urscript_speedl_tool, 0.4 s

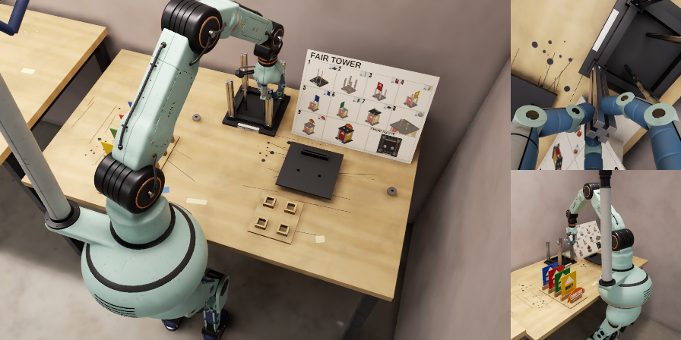R 23 1071 1036, 3 100 1, 34 -2 94, 10, tips 0 -9 141, 15 5 144, -14 5 144. Base. Camera 1252, -2 82 57, 100 2 0

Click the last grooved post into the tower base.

speedl(in_tool([0.000, 0.001, -0.015, 0.00, 0.00, 0.00]), a=5)
rq_move(230)
set_thumb([0.000, -0.064, 0.042])
set_index([0.096, 0.045, 0.080])
set_middle([-0.096, 0.045, 0.079])
set_base([0.000, 0.000, 0.000])
